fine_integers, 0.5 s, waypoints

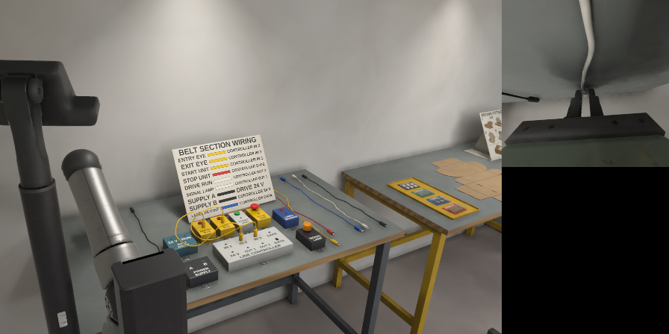R 775 -57 20, 79 -6 -62, 7 100 0, 13. Base. Camera -748 166 882, 79 -47 -39, -50 -87 3
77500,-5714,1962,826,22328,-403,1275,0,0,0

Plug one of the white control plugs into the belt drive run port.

74913,-6874,10136,3900,23632,-1510,0,1,-13,0
